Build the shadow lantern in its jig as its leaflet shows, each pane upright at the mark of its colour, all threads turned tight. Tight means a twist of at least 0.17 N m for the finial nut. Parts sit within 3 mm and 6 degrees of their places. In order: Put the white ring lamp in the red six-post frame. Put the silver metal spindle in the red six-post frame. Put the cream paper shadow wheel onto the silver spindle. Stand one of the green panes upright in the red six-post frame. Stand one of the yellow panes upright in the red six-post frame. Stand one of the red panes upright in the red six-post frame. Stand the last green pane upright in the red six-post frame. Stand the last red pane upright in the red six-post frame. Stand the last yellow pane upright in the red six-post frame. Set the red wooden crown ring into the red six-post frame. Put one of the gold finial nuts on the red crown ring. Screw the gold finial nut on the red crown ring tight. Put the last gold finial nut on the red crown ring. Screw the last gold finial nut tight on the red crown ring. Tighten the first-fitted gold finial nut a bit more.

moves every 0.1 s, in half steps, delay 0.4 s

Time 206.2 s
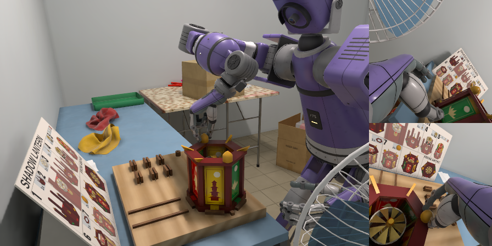C519 R508571434499600500402499518004t504533625i526559626m507545570r490542561e505506497 L555591385417507556555489583070t515496624i521411626m504411625r488410622e671583418

Ri496491497
Rt508511497
Rt503499500i498503500
Rt502496500i499505500
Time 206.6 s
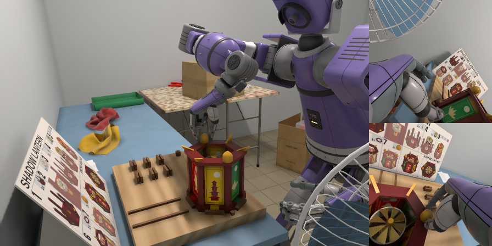C519 R508571434499600500402499518010t511529625i520563625m507545570r490542561e505506497 L555591385417507556555489583070t515496624i521411626m504411625r488410622e671583418

Rt500496500i500505500
Rt494499500i506502500
Rt487503500i512498500
Rt484507500i514493500
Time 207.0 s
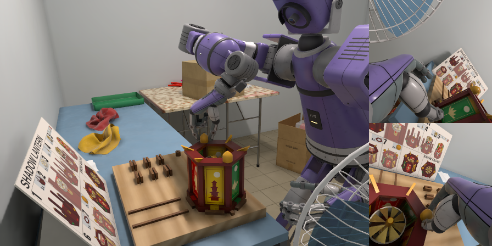C519 R508571434499600500402499518012t516527625i515565625m507545570r490542561e505506497 L555591385417507556555489583070t515496624i521411626m504411625r488410622e671583418

Rt490508500i510492500
Rt498509499i502492499
Rt506510499i496491498
Rt509510499i494490498
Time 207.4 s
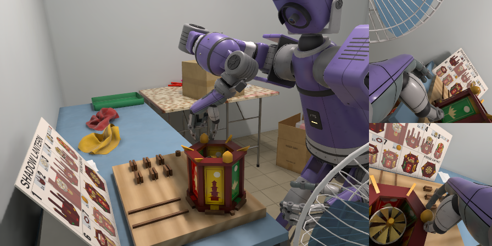C519 R508571434499600500402499518014t506526625i525566625m507545570r490542561e505506497 L555591385417507556555489583070t515496624i521411626m504411625r488410622e671583418

Rt509505500i495493498
hold
Rt509505499i495494497
Rt510505498i494494497
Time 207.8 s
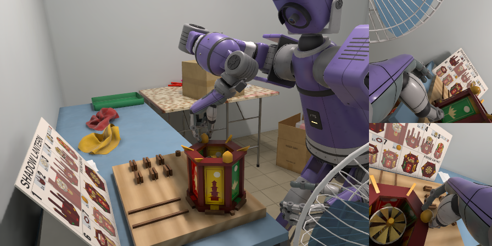C519 R508571434500600500402500518001t502536625i529558625m507545570r490542561e505506497 L555591385417507556555489583070t515496624i521411626m504411625r488410622e671583418

Rt511506498i493494497
Rt511507498i493493497
Rt511509498i494492497
Rt511510497i496491497
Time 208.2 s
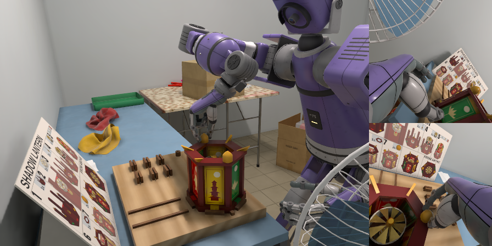C519 R508571434499600500402499518004t504533625i527559625m507545570r490542561e505506497 L555591385417507556555489583070t515496624i521411626m504411625r488410622e671583418

hold
Rt504500499i498501500
Rt503497500i499505500
Rt502496500
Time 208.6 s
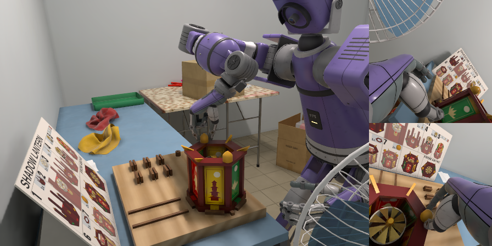C519 R508571434499600500402499518010t511529625i518563625m507545570r490542561e505506497 L555591385417507556555489583070t515496624i521411626m504411625r488410622e671583418

Rt497498500i504503500
Rt489501500i510499500
Rt485505500i514495500
Rt486508500i512493500
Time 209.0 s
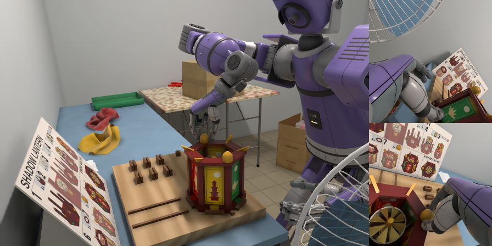C519 R508571434499600500402499518014t516526625i515566625m507545570r490542561e505506497 L555591385417507556555489583070t515496624i521411626m504411625r488410622e671583418

Rt495508499i505493499
Rt503510499i498491498
Rt508510499i494490497
Rt509506500i495492498
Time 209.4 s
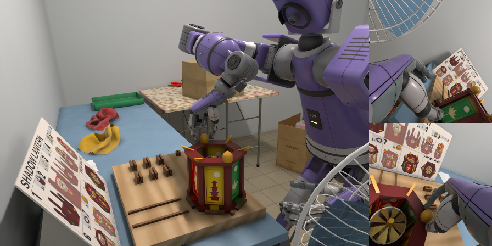C519 R508571434499600500402499518012t503528625i528564626m507545570r490542561e505506497 L555591385417507556555489583070t515496624i521411626m504411625r488410622e671583418

Ri495493498
Rt509505500i495494498
R500502500t510505499i495494498
Rt511506498i494494497
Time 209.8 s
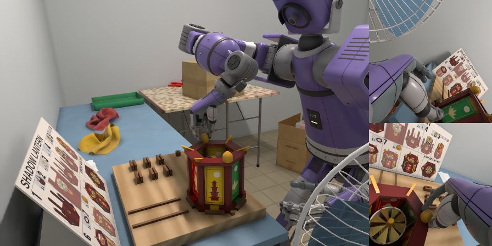C519 R508571434499600500402499518001t502535625i528558625m507545570r490542561e505506497 L555591385417507556555489583070t515496624i521411626m504411625r488410622e671583418

Rt512506498i494494497
Rt512508498i494493497
Rt511509497i494492497
Rt510510497
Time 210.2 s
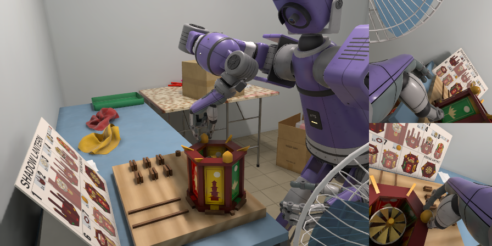C519 R508571434499600500402499518005t505532625i525560626m507545570r490542561e505506497 L555591385417507556555489583070t515496624i521411626m504411625r488410622e671583418

Rt505500500i497501500
Rt504498500i499503500
Rt503496500i499505500
Rt499497500i501504500
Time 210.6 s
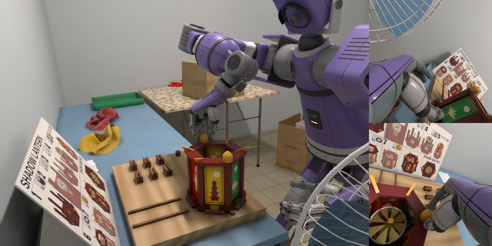C519 R508571434499600500402499518010t513529625i517563625m507545570r490542561e505506497 L555591385417507556555489583070t515496624i521411626m504411625r488410622e671583418

Rt492499500i508501500
Rt486504500i513496500
Rt485507500i514493500
Rt491508500i508492500
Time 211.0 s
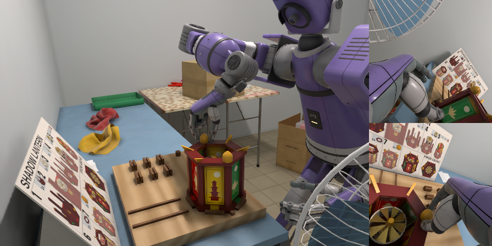C519 R508571434499600500402499518016t517525625i515568625m507545570r490542561e505506497 L555591385417507556555489583070t515496624i521411626m504411625r488410622e671583418

Rt500509499i501492499
Rt507511499i495490498
Rt509510499i494490498
Rt509505500i495493498
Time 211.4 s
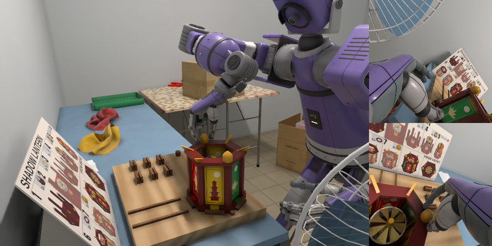C519 R508571434500600500402500518010t501529626i530563625m507545570r490542561e505506497 L555591385417507556555489583070t515496624i521411626m504411625r488410622e671583418

Rt509505499i495494497
Rt509505499i494494497
Rt510506498i494494497
Rt511507498i494494497
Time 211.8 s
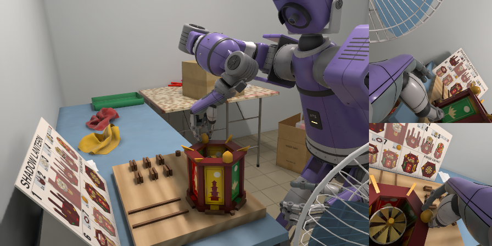C519 R508571434499600500402499518001t502536625i529558626m507545570r490542561e505506497 L555591385417507556555489583070t515496624i521411626m504411625r488410622e671583418

Rt511508498i494493497
Rt511509497i494492497
Rt510510497
Ri498491497
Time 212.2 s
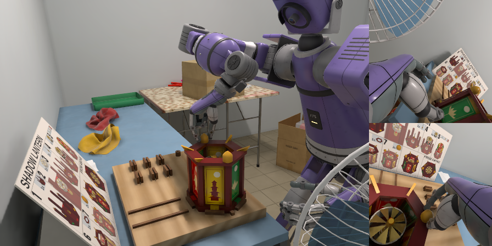C519 R508571434499600500402499518006t506531625i524561626m507545570r490542561e505506497 L555591385417507556555489583070t515496624i521411626m504411625r488410622e671583418

Rt503499500i498502500
Rt502496500i498505500
Ri500505500
Rt495498500i505502500
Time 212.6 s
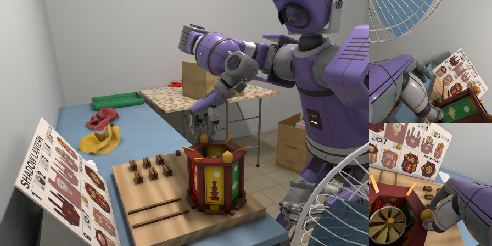C519 R508572434499600500402499518010t515529625i516563625m507545570r490542561e505506497 L555591385417507556555489583070t515496624i521411626m504411625r488410622e671583418

Rt488502500i511498500
Rt484506500i514494500
Rt489508500i511492500
Rt497509499i504492499
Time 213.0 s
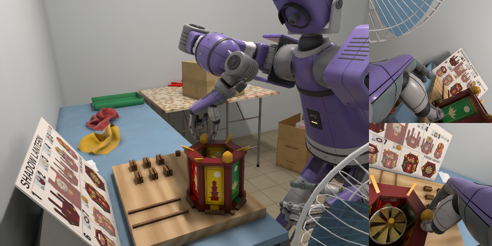C519 R508571434499600500402499518016t516525625i515568625m507545570r490542561e505506497 L555591385417507556555489583070t515496624i521411626m504411625r488410622e671583418

Rt505510499i497491498
Rt508510499i494490498
Rt509506500i495493498
Ri495494498
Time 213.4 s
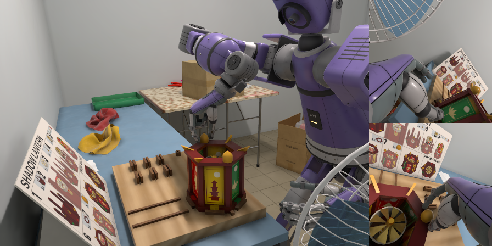C519 R508571434499600500402499518007t500531625i531561625m507545570r490542561e505506497 L555591385417507556555489583070t515496624i521411626m504411625r488410622e671583418

Rt509505499i495494497
Rt510505498i494494497
Rt511506498i494494497
Rt511507498i493493497
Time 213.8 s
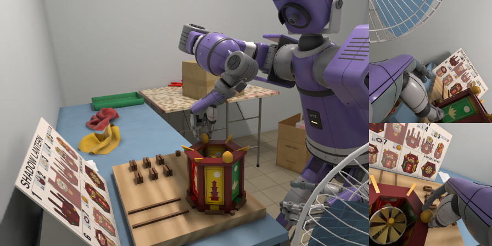C519 R508571434499600500402499518002t503535625i528558625m507545570r490542561e505506497 L555591385417507556555489583070t515496624i521411626m504411625r488410622e671583418

Rt511508498i494492497
Rt511510497i495491497
hold
Rt505500500i498501500
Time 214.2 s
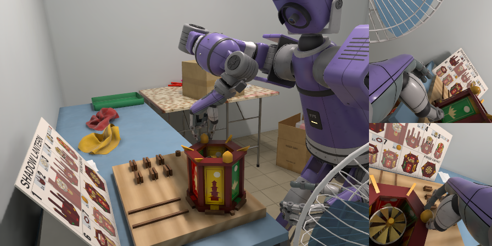C519 R508571434499600500402499518007t507531625i523561625m507545570r490542561e505506497 L555591385417507556555489583070t515496624i521411626m504411625r488410622e671583418

Rt503497500i499504500
Rt502496500i499505500
Rt498498500i503503500
Rt491500500i509500500
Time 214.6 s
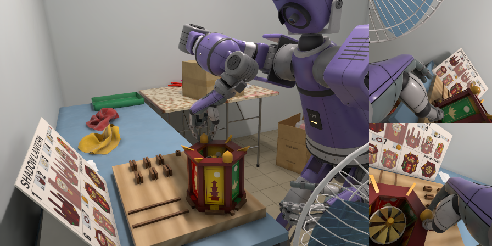C519 R508571434499600500402499518011t515528625i516564625m507545570r490542561e505506497 L555591385417507556555489583070t515496624i521411626m504411625r488410622e671583418

Rt485505500i513496500
Rt486508500i513493500
Rt493508499i507492499
Rt501509499i499491499
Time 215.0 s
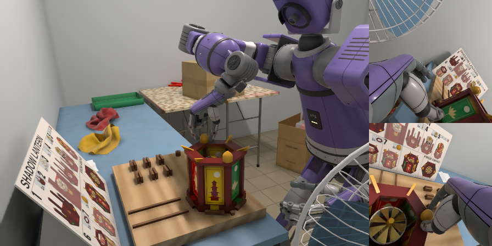C519 R508571434499600500402500518016t513525625i519568625m507545570r490542561e505506497 L555591385417507556555489583070t515496624i521411626m504411625r488410622e671583418

Rt507510499i494490498
Rt508509499i494491498
Rt508505500i495493498
Rt509505499i495494497
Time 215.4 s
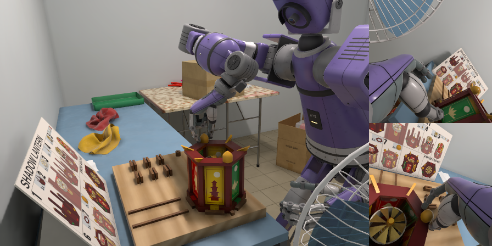C519 R508571434500600500402500518004t500533625i531560625m507545570r490542561e505506497 L555591385417507556555489583070t515496624i521411626m504411625r488410622e671583418

Rt510505499i495494497
Rt510506499i494494497
Rt511507498i494493497
Rt512508498i494493497
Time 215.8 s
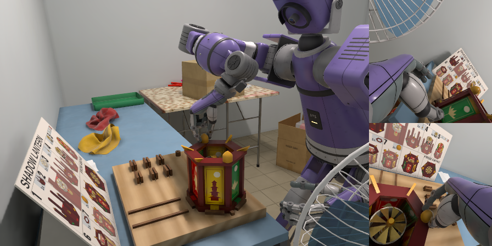C519 R508571434499600500402499518002t503535625i528558626m507545570r490542561e505506497 L555591385417507556555489583070t515496624i521411626m504411625r488410622e671583418

Rt512509497i495492497
Ri496491497
Rt508511497
Rt503498500i498502500
